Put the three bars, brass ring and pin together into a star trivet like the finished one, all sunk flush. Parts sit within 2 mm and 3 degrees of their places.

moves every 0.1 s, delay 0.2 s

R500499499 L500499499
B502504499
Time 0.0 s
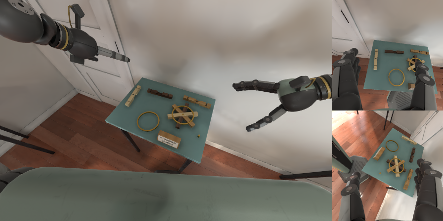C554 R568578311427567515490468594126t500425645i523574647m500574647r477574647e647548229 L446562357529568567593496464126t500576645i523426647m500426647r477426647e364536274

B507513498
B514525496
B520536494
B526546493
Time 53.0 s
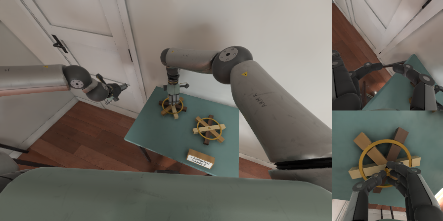C554 R510647372503599485517485403007t500488644i523507645m500513647r477506645e546550323 L432622369494571570586467540020t500520629i523397629m500482631r477400631e372541288

R502499498
hold
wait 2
R502501498499500500500
R502502497497500500500
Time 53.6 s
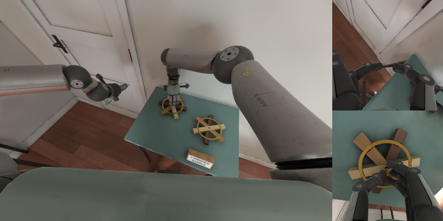C554 R510647372503599485517485403007t500488644i523507645m500513647r477506645e547550323 L432622369494571570586467540020t500520629i523397629m500482631r477400631e372541288

R501503497497500500500
R501502499497500499500
R501501498
R501501498
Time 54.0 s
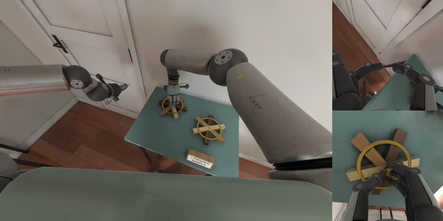C554 R510648372503598482517482403007t500488644i523507645m500513647r477506645e544552322 L432622369494571570586467540020t500520629i523397629m500482631r477400631e372541288

R502502498
R502503498
R501503498
R501502498
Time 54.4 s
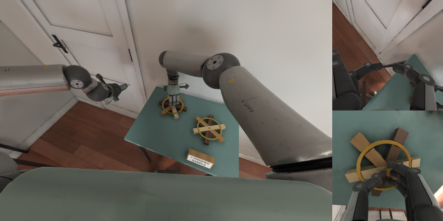C554 R510649372504598480517480404007t500488644i523507645m500513647r477506645e540554321 L432622369494571570585467540020t500520629i523397629m500482631r477400631e372541289

hold
hold
hold
Rt500503499m500494498
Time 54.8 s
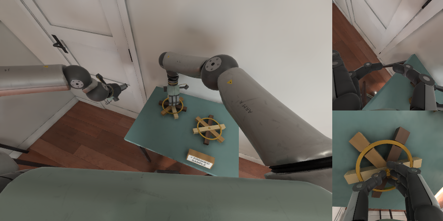C554 R510650372504598480517480404007t500488644i523507645m500513647r477506645e539555321 L432622369494571570586467540020t500520629i523397629m500482631r477400631e372541288

Rt500501500m500499500
Rt500499500i500501500m500501500r500501500
R501500497
Rt500499499i500502500m500501499r500502500
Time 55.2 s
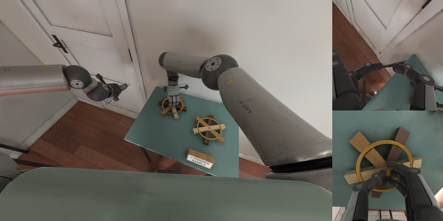C554 R510650372504598480517480404008t500488645i523507645m500514648r477506645e539555321 L432622369494571570586467540020t500520629i523397629m500482631r477400631e372541289

Rt500498500i500502500r500502500
Rt500494500i500506500m500504499r500506500
Rt500493501i500507501m500503500r500507501
Rt500492501i500507501m500502500r500507501
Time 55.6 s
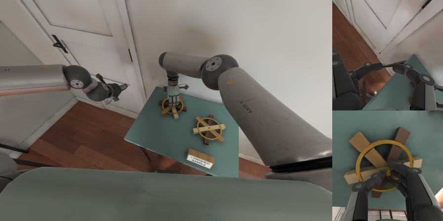C554 R510650372504598480517480404010t500487644i523508645m500515647r477508645e540555321 L432622369494571570586467540020t500520629i523397629m500482631r477400631e372541289

R502499498t500492501r500505501
R502498498t500490501i500505501m500502500r500505501
R502494498t500490501i500504500m500503500r500505501
R501490498t500492501
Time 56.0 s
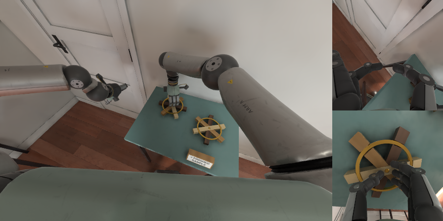C554 R510650372504598480517480404018t500482644i523515646m500518647r477515646e540555321 L432622369494571570585467540020t500520629i523397629m500482631r477400631e372541289

R501488498t500499500i500502500
R501490497t500504500
R502492497
R502495498
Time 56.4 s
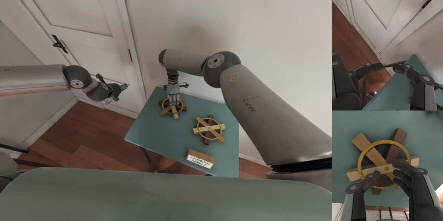C554 R510647372504598480517480404029t500473645i523519646m500520647r477519647e540552321 L432622369494571570586467540020t500520629i523397629m500482631r477400631e372541288

Rt500502500
hold
R502499497
hold
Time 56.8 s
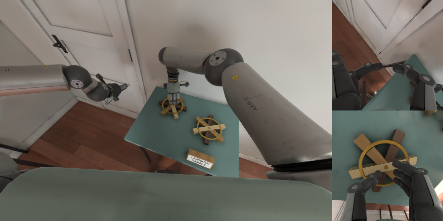C554 R510645372504598480517480404025t500478645i523520646m500520647r477520647e541551321 L432622369494571570586467540020t500520629i523397629m500482631r477400631e372541289

hold
hold
R513497494504501500500t500498500i500502500m500501500r500502500
R525493491509501500500t500495500i500506500m500505500r500506500
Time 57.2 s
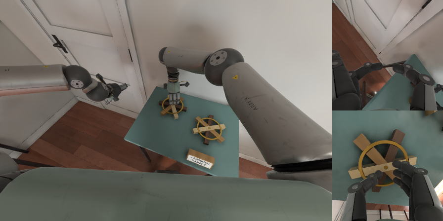C554 R510645372504598480517480404024t500478645i523520646m500520647r477520647e541551322 L432622369494571570586467540020t500520629i523397629m500482631r477400631e372541288

R535487490514501500500t500492500i500509500m500508500r500509500
R539485488516501499500t500489500i500511500m500511500r500511500
R544483486518502499500t500488500i500511500m500511500r500511500
R547483485520502499500t500489500i500510500m500510500r500510500
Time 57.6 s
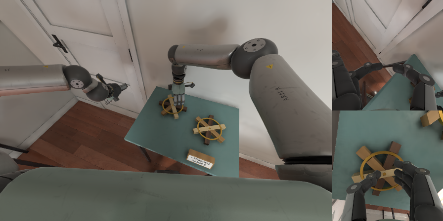C554 R520642370504600492516492402032t500474645i523525646m500524647r477525647e564544323 L432622369494571570586467540020t500520629i523397629m500482631r477400631e372540288

R553482484522502499500
R555482483522502499500
R558481483523502499500
R557481483523502498500
